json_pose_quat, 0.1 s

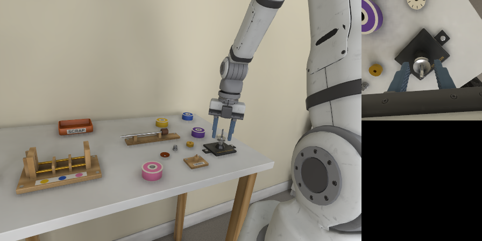R 326 -344 54, 0 0 -100, -95 -30 0, 42. Base. Camera 150 290 324, 45 -83 -34, -86 -50 9
{"arm": {"position": [0.326, -0.344, 0.054], "rotation": [0.001, -0.808, 0.590, -0.001], "gripper": 0.042}, "base": [0.000, 0.000, 0.000]}

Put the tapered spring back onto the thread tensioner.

{"arm": {"position": [0.326, -0.344, 0.058]}}
